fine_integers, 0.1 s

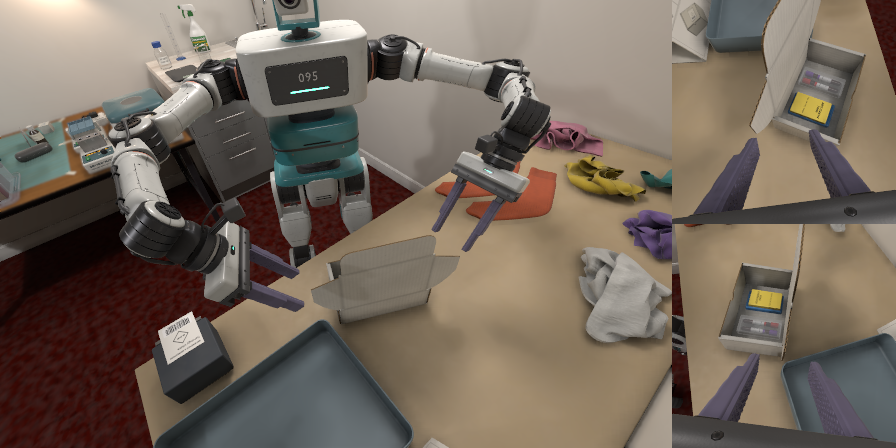R 610 -107 194, -3 59 -81, 100 4 0, 62. L 543 242 177, 24 -47 -85, -85 -53 5, 64. Base. Camera 935 -40 676, -70 6 -71, 17 98 -8
61010,-10717,19407,-18189,-18942,-5851,6242,54284,24213,17740,24258,-13175,6501,6380,0,0,0

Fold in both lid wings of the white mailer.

61059,-10740,19371,-18189,-18940,-5843,6243,56487,25984,18912,21572,-16086,6370,6379,24,-11,-3
